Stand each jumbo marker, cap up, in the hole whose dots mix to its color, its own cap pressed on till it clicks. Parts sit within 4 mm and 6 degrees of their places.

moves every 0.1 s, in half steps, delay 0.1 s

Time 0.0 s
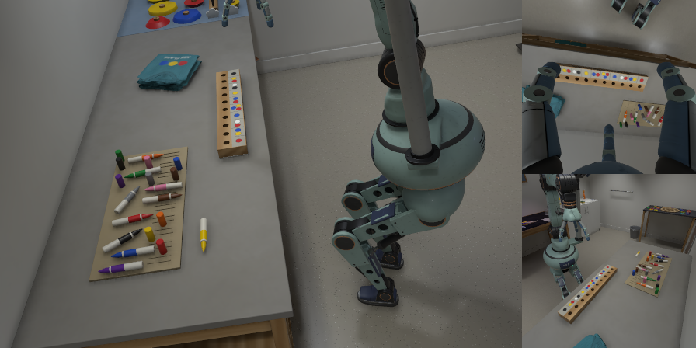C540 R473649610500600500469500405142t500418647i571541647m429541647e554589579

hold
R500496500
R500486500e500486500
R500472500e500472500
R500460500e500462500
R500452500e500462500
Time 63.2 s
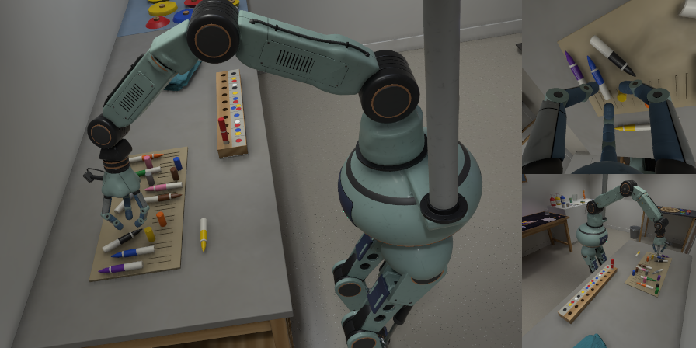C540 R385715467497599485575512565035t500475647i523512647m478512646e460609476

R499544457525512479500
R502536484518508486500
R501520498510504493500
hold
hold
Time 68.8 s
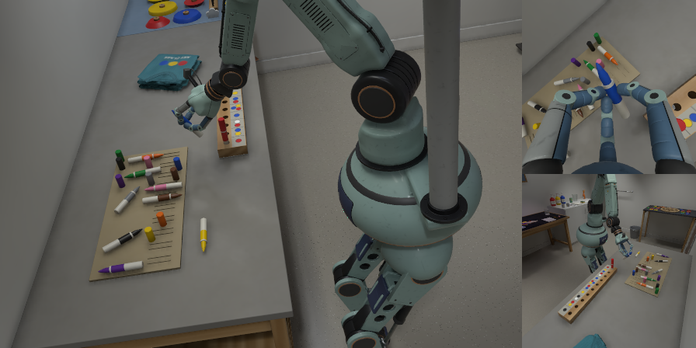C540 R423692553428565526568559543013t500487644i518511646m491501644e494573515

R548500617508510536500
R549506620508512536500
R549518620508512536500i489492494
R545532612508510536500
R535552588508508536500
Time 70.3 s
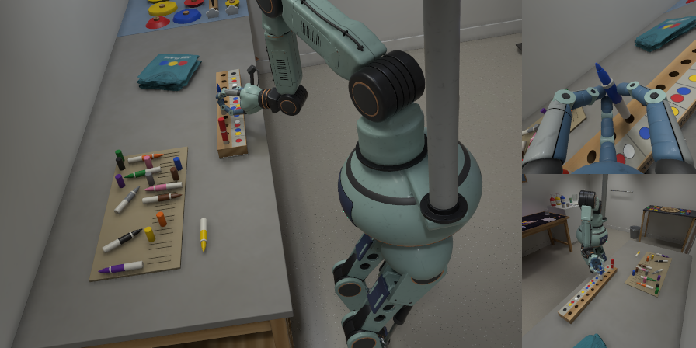C540 R441707596410513542532584544013t500486644i518511646m491501644e496613555

hold
hold
R501502498503500500500
R501506498504500501500
R504510498505500504500
R506510499506500505500
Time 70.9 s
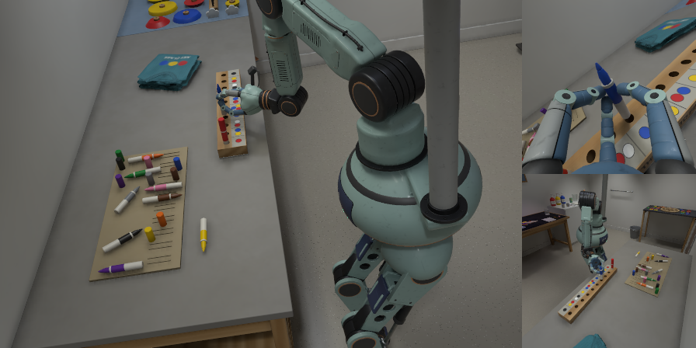C540 R441708595410511542531583546013t500486645i518511646m491501644e496616556

R506510499506500505500t500501499
R503508500
R498506499
R498506499
R497506500m504503499
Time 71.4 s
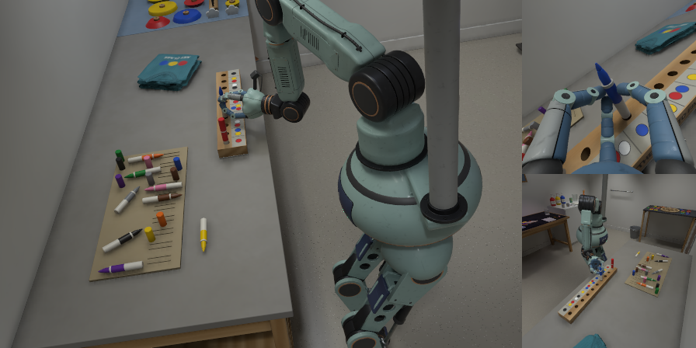C540 R442710595410507542529582549013t500486644i518511646m491501644e496619557

R497506500i492494497
R500506500
R501508498
R500510500t500501500i491495496m503502499
R500510500
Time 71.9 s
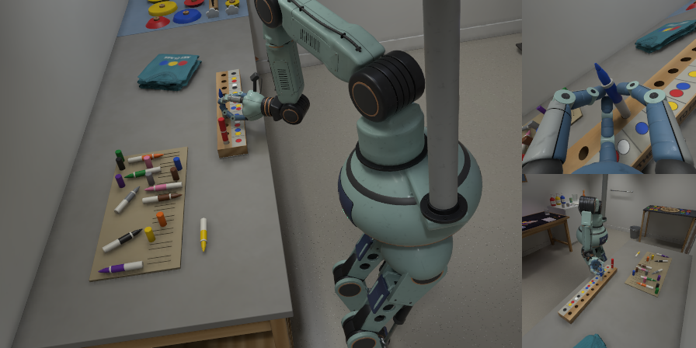C540 R442712595410507542529582549014t500486644i519511647m491501643e495622557

R500510500
R500512500499500494500
R500512500493500485500m504502499
R500508500491500479500
R500508500489500475500m504501499
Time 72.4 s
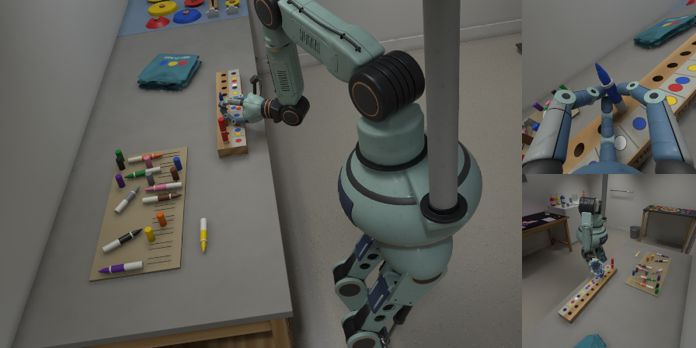C540 R442715595410515542535582546014t500486644i518511647m491502644e495619556

R500508500489500475500m504502499
R500508500488500476500t500502499i491494495m505501498
R500506500492500484500t500501499i491495496
Ri492495497m504502499
R500500500500500497500
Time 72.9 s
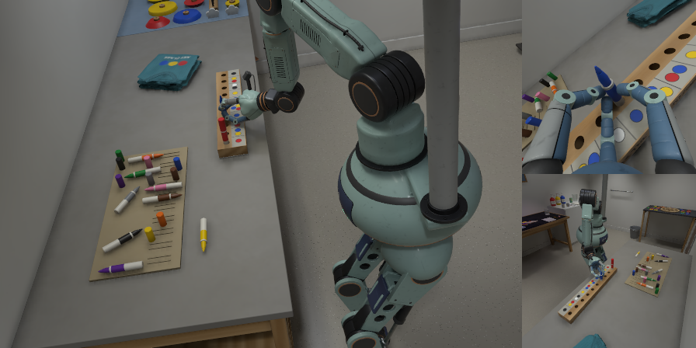C540 R442717595415534540549578539013t500486644i518511646m491501644e496611553

hold
hold
Rt500501500i494496497m503502499
R500498500i497498499m501501500
Rt500499500i501500500m499500500
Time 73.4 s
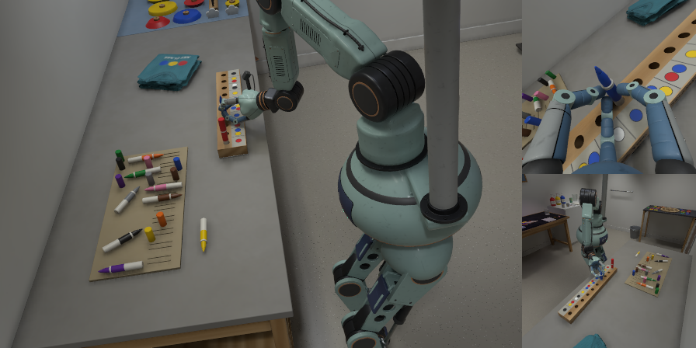C540 R442717595415535540550577539014t500486645i518511647m491501644e496610553

R500498500t500497500i502501500m497501500
R500496500t500495500i504502500m495503500
R501492498t500491501i505503500m490508502
R504482498501500498500t500493501i503502500m490509502
R505466496503500492500t500495501i501500500m492507502
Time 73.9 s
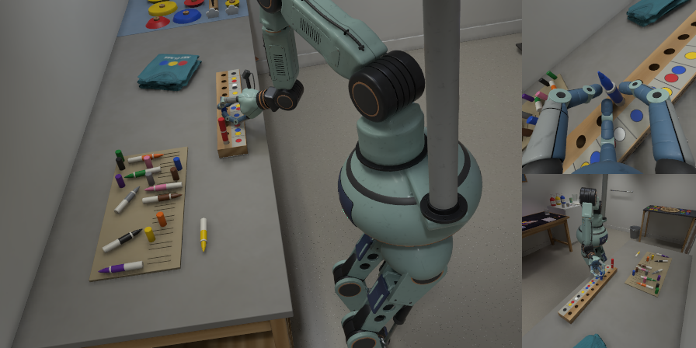C540 R442715595415535540551577539030t500477645i523514647m483508645e496608552

R507440490505498479500t500498501i499499500m496505501
R504418478509496464500
R489412457510492455500t500499501m499502501
R469422438511490451500t500503501i497498500m502499501
R447446419509490450500t500503499i495497498m503498499
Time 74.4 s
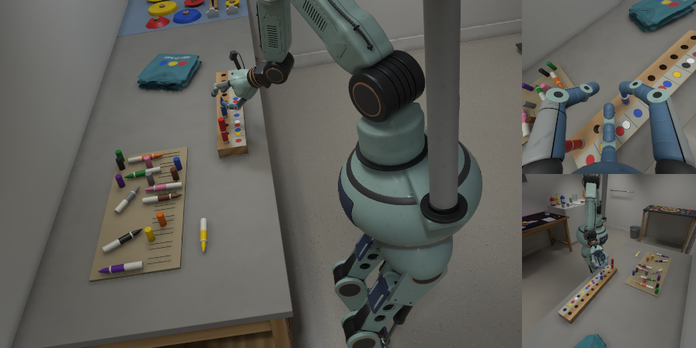C540 R440696586428557540569554548033t500475647i522512647m479512647e499580532

R433474412507488450500t500503500i497499500m502499500
R426496411503486448500t500504499i495498499m504498499
R424510415501484448500t500499500i501501500m499501500
R425524416494480451500t500499500i501500500m500500501
R426534419490478453500
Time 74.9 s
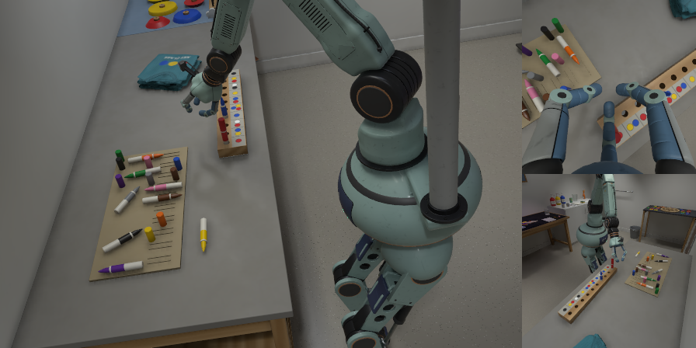C540 R421696563456584532578519559027t500478646i518511646m481511646e491574511

R428546423485476452500
R431556428479474455500
R447566447475472457500
R464574464473470458500
R482562484479476467500
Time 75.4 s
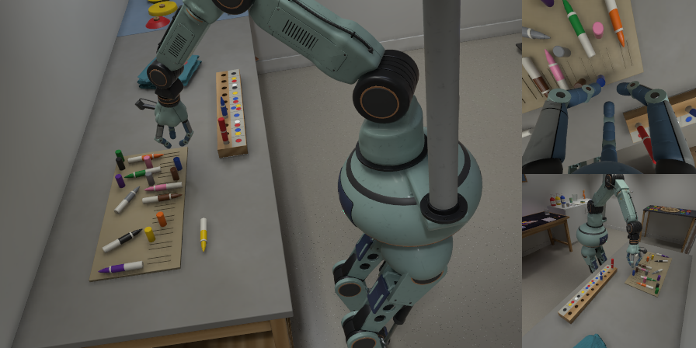C540 R406712546490599508565501576028t500478646i519511646m481511647e473595511

R494542495485484477500
R500520500491492489500
R500508503
hold
hold
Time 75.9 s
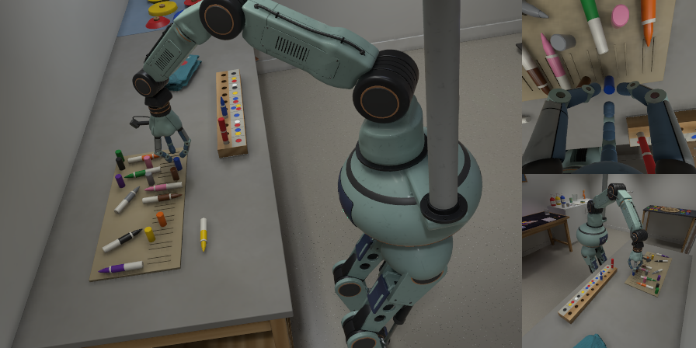C540 R406718545500600500559500581028t500478646i519511646m481511647e468604514

hold
R502510501
R502520501
R502524501
R499522502t500504500i497498500m505497499
R500516500
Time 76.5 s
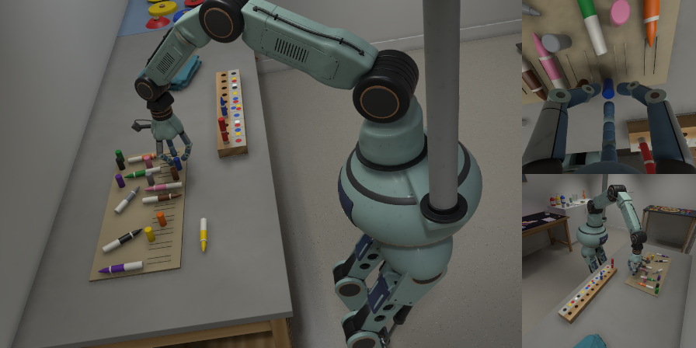C540 R406723546500600500559500581026t500478646i519511646m482511647e467607515

R500510500t500504500i496498500
Rt500504500i496498500m504498500
Rt500504500m503498500
Rt500504500i496498500m504498500
Rt500504498i494497497m506496497
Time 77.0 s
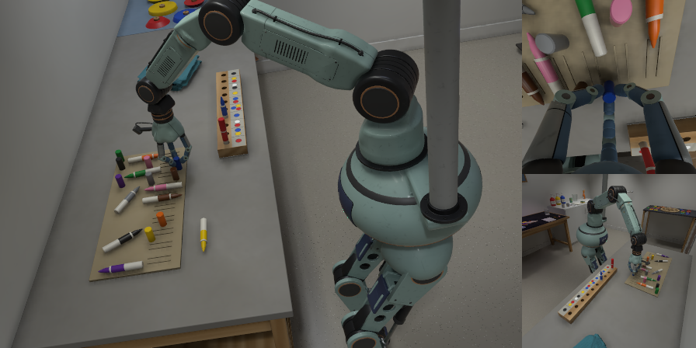C540 R406724546500600500559500581017t500484647i515509647m487508647e467608515

Rt500514493i482490489m518489489
Rt500522486i472484479m528484478
R500496500t500525484i471482476m530483475
R502482501t500524485i471482477m529484476
R504464505500498500500t500523486
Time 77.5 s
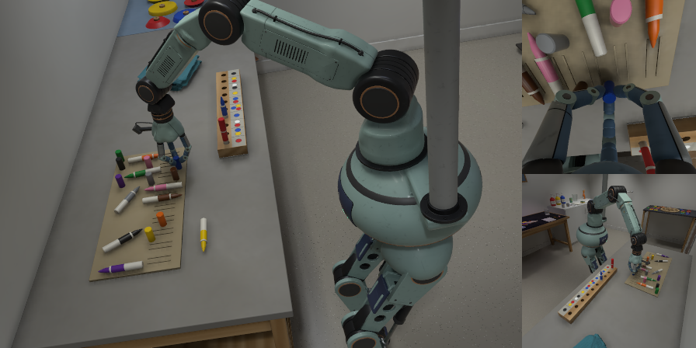C540 R406722546500600500559500581012t500486645i513508645m489507645e467606515

R511444518500492500500m528484477
R524432535500486500500
R538428557500482500500
R548432577500478500500
R554440586500478497500
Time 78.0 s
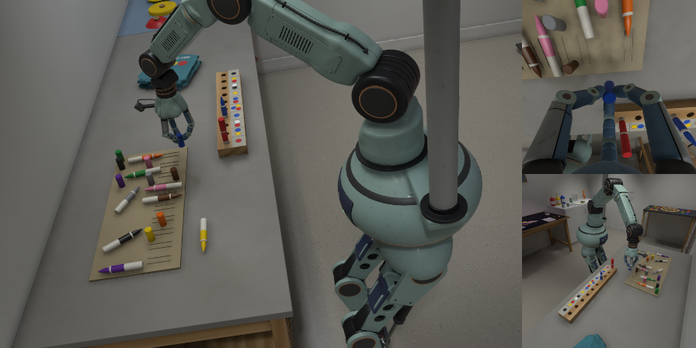C540 R414705558499600500547500588012t500486645i513508645m489507645e476595518

R557448588500478497500
R559454592501478498500
R560458594500478500500
R560464594500478500500
R562470595503476500500
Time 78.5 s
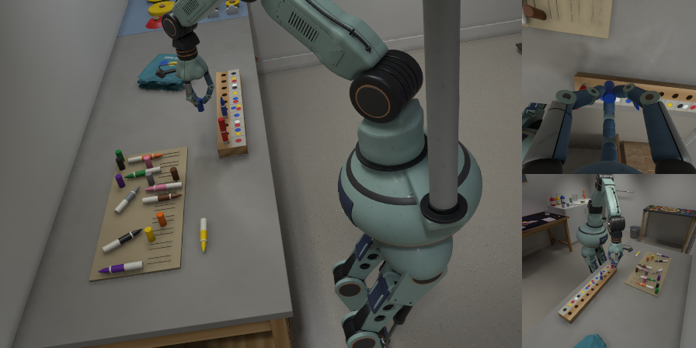C540 R430693582499600500528500596012t500486645i513508645m489507645e486590529

R557482588501476498500
R546496573500478500500
R527514544500482500500
R510526517501488498500
R500520503501494498500
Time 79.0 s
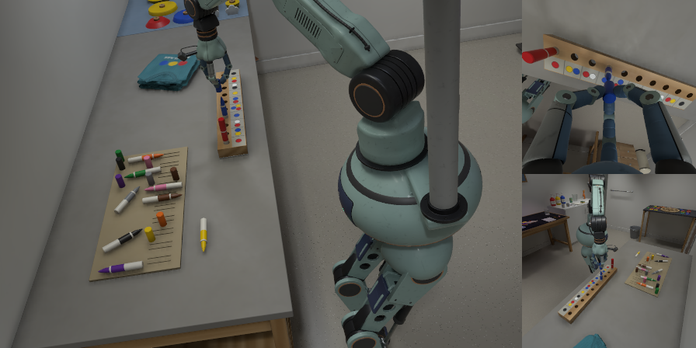C540 R440693598500600500510500599012t500486645i513508645m489507645e490593537

hold
R501502498
hold
Ri472481477
hold
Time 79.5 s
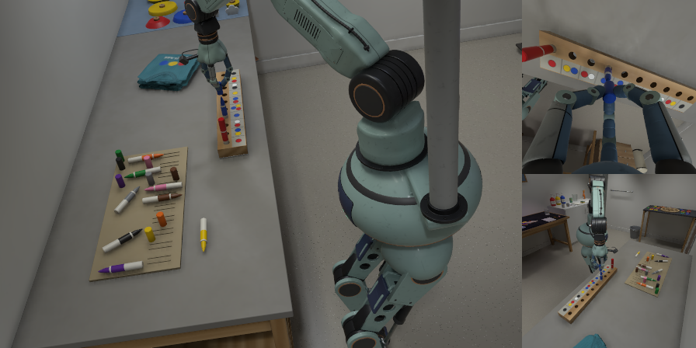C540 R441694598500600501510499600012t500485645i513508645m489507645e490594537

hold
R500512497498500499500
R501524496500500497500
R500528497
R501526498
